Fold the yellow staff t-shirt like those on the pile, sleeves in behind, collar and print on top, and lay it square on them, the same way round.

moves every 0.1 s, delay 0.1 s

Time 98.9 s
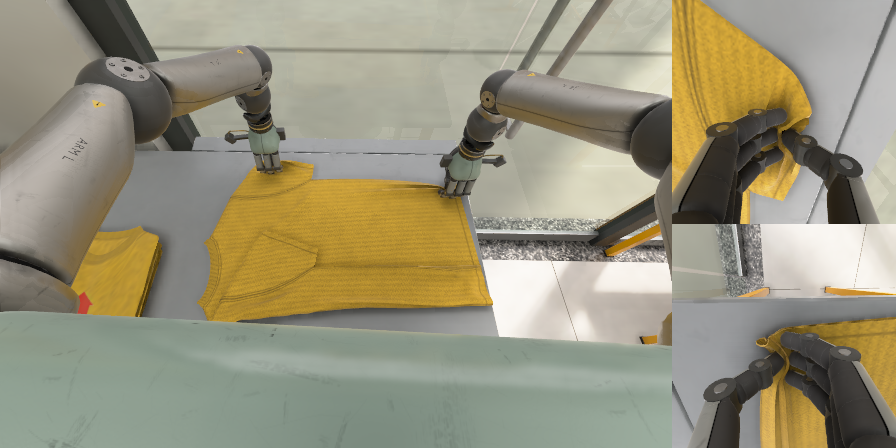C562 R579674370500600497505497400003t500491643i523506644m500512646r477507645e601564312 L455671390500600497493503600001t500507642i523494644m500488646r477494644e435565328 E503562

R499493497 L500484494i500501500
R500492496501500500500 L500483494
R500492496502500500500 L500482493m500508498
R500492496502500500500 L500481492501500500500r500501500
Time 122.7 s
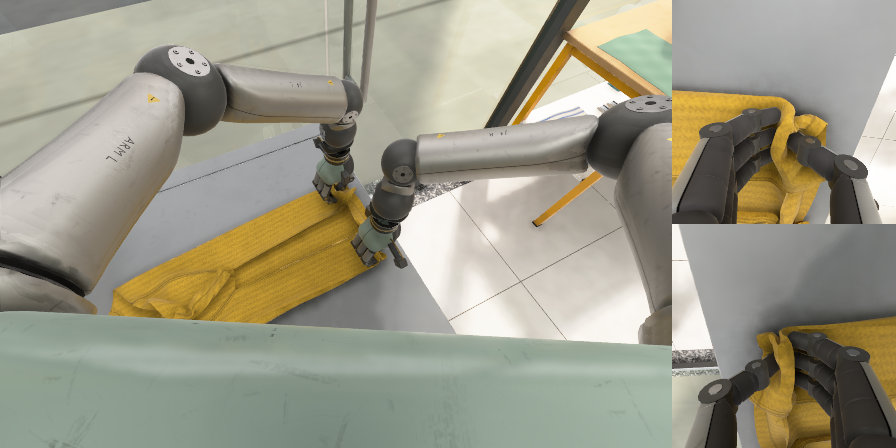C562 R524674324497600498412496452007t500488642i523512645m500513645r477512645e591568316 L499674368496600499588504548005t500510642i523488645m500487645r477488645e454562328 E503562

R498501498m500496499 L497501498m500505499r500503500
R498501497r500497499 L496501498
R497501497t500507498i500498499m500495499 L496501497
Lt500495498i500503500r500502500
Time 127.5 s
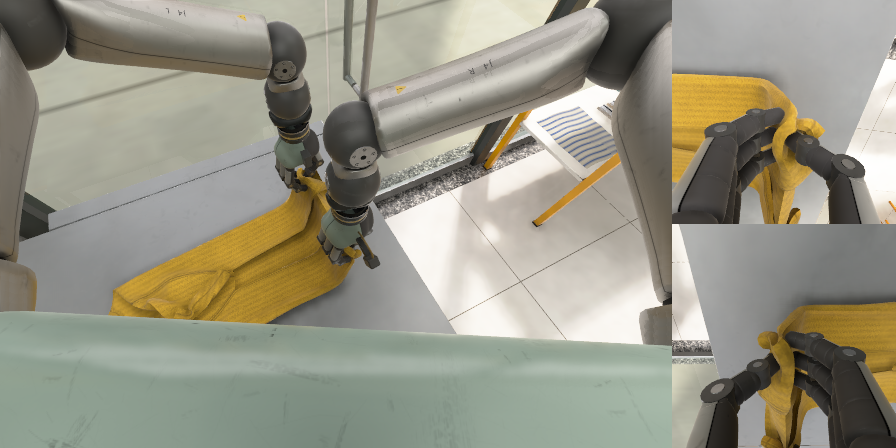C562 R505642313500600500414500450006t500489643i523510645m500513646r477510645e570539323 L479642357501600501586498550004t500509642i523492645m500487647r477492645e419538326 E503562

R490489492 L489488493500500499500
R491489493500499500500 L491489493
R492490495e493492500 L493491494
R494493495e492488499 L494493495500499500500
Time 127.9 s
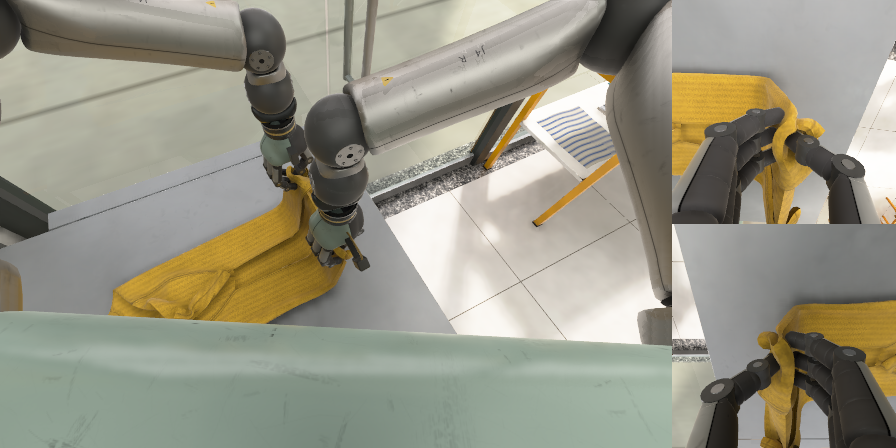C562 R501638311500600500414500449006t500489643i523510645m500513646r477510645e567537323 L475638354502600501586497550004t500509642i523492645m500487647r477492645e414535324 E503562

R497495496e495490499 L496495497
R498497497e496492499 L498496497
Re497494499
L500499499501500500500
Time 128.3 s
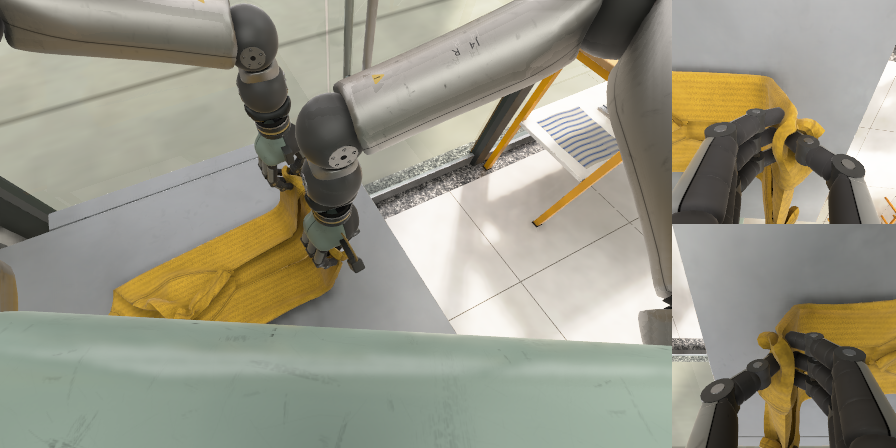C562 R499637310500600500414500449006t500489643i523510645m500513646r477510645e563532322 L473636354503600501586497551004t500509642i523492645m500487647r477492645e412534323 E503562

hold
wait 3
R502499499 L502499498
hold
L502499499
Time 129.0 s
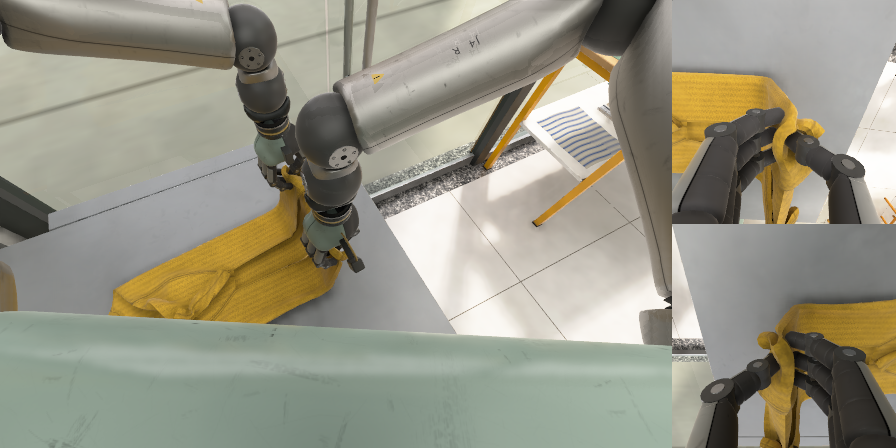C562 R500637310500600500414500449006t500489643i523510645m500513646r477510645e564532322 L474636353503600502586497551004t500509642i523492645m500487647r477492645e412534323 E503562

hold
hold
R501500498
hold
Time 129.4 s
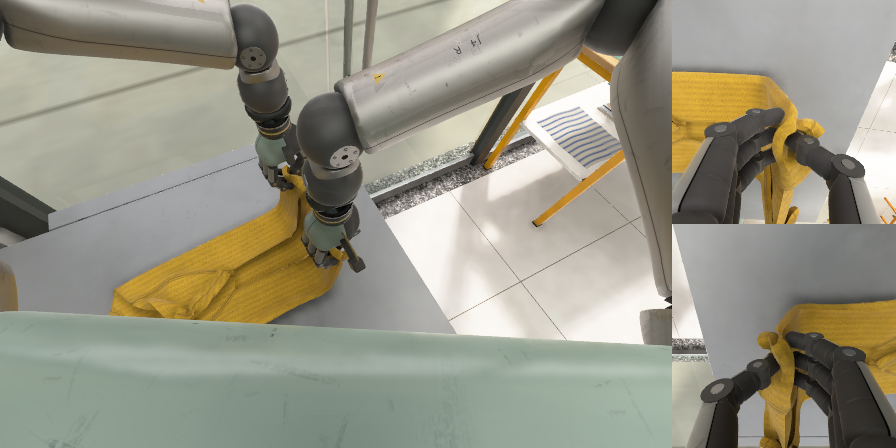C562 R500637310500600500414500449006t500489643i523510645m500513646r477510645e564532322 L474636354503600502586497551004t500509642i523492645m500487647r477492645e412534323 E503562

R501499499
hold
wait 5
B496506500
B490516500
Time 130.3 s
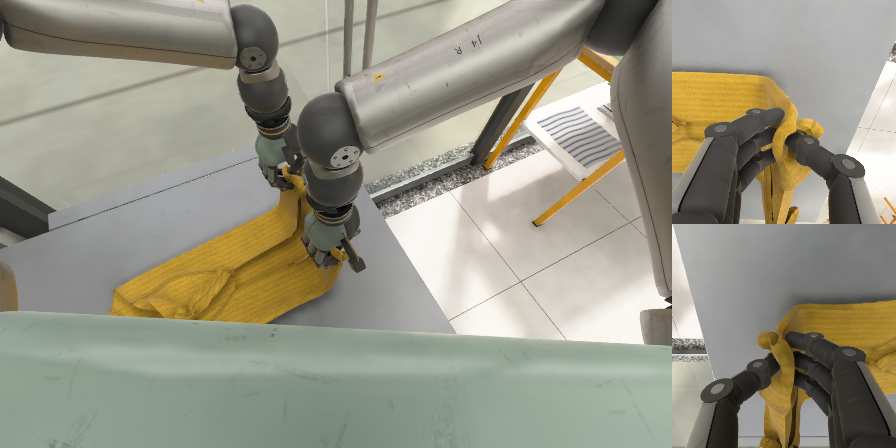C562 R500637310500600500414500449006t500489643i523510645m500513646r477510645e564532322 L474636354503600502586497551004t500509642i523492645m500487647r477492645e412534323 E503562

B483527499
L495498496500500499500 B476536500
B471544500
L497499497 B468549500
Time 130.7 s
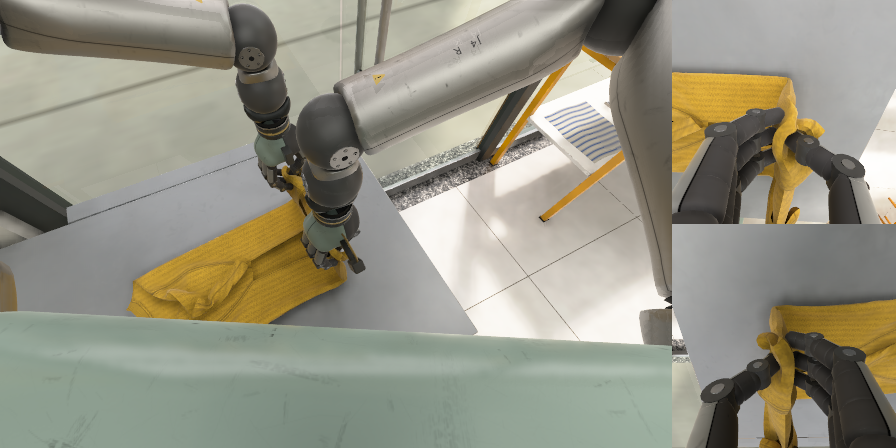C562 R499637309500600500414500449006t500489643i523510645m500513646r477510645e563531322 L473636353503600501586497551004t500509642i523492645m500487647r477492645e411534322 E503562

B466552500
B466551500
B468549500
B471545500
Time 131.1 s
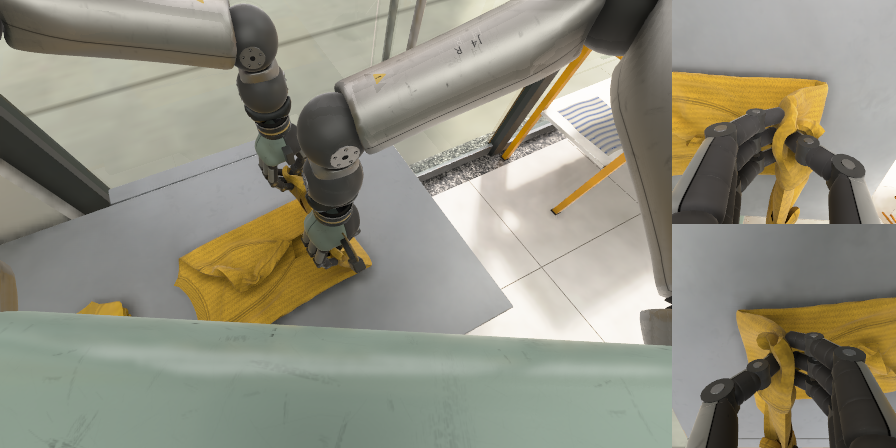C562 R500637310500600500414500449006t500489643i523510645m500513646r477510645e567532324 L474636354503600501586497551004t500509642i523492645m500487647r477492645e415534325 E503562

B476538500
B481529501
B487519501
B495508500
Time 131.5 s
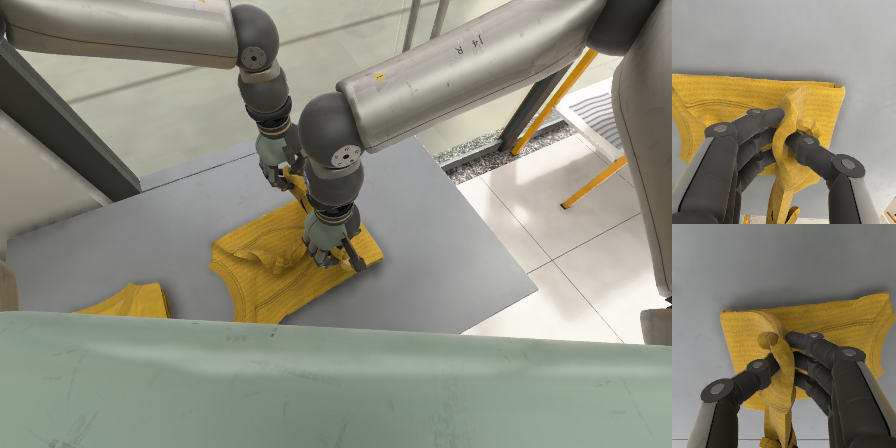C562 R501637311501600500414501449006t500489643i523510645m500513646r477510645e566532323 L475636354503600501586496551004t500509642i523492645m500487647r477492645e414534324 E503562

hold
hold
hold
hold
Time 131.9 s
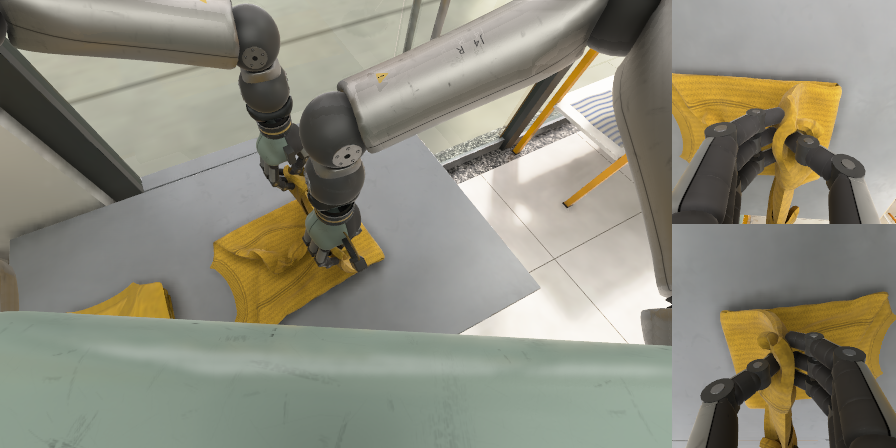C562 R500637310500600500414500449006t500489643i523510645m500513646r477510645e564532322 L474636353503600501586497551004t500509642i523492645m500487647r477492645e411534323 E503562

hold
hold
hold
hold
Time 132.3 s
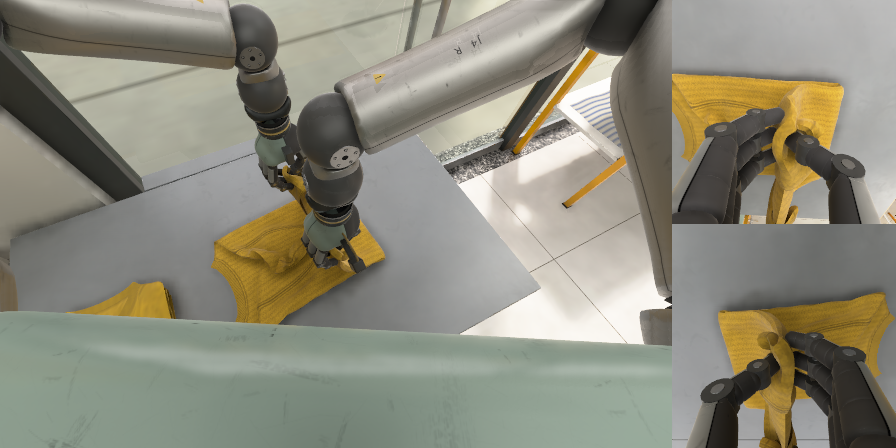C562 R500637310500600500414500449006t500489643i523510645m500513646r477510645e564532323 L474636354503600501586497551004t500509642i523492645m500487647r477492645e412534323 E503562

hold
hold
hold
hold
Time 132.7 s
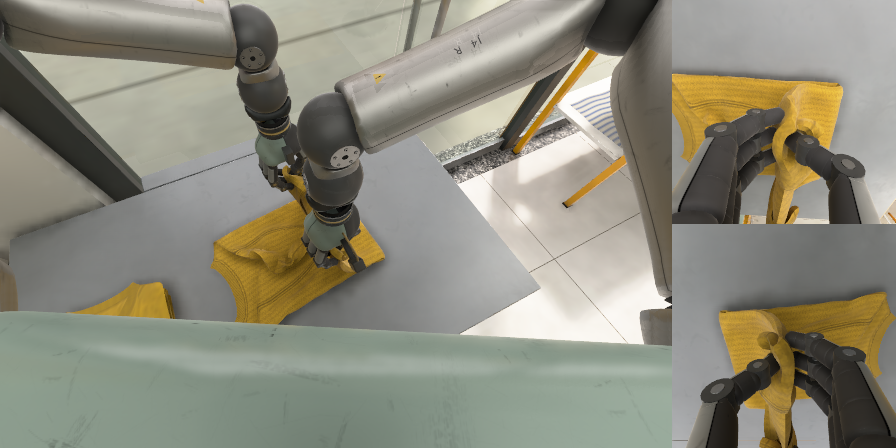C562 R500637310500600500414500449006t500489643i523510645m500513646r477510645e564532322 L474636353503600501586497551004t500509642i523492645m500487647r477492645e412534323 E503562

R499500498 L499499498
R499501498 L498500498
R497502497 L497501497501500499500
R495503496 L495503495
